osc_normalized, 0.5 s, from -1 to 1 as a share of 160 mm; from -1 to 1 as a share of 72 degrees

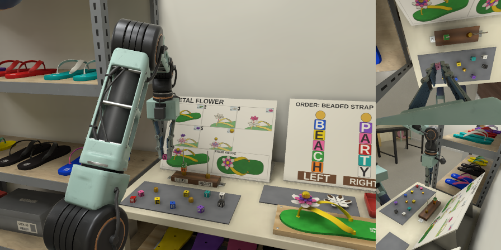R 534 165 125, 0 1 -100, 29 -96 -1, 15. Base. Camera -305 -390 502, 84 47 -27, 48 -88 -3

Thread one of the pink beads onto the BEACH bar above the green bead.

[0.444, -0.126, 0.142, -0.003, 0.000, -0.097, 0.87, 0.000, 0.000, 0.000]
